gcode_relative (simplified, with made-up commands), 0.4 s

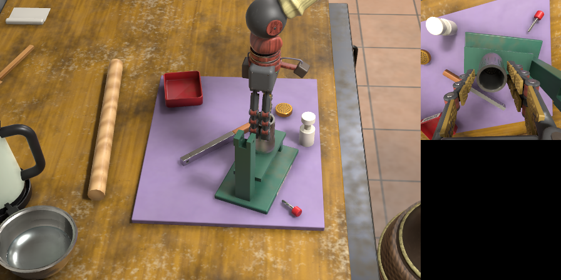R 655 352 160, 0 0 -100, 13 99 0, 60. Camera 576 1534 1224, 12 -72 -69, -99 -14 -3

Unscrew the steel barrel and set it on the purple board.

G91 G1 X-0.1 Y1.4 Z0.1 A-0.2 B0.0 C-47.6 S59.7
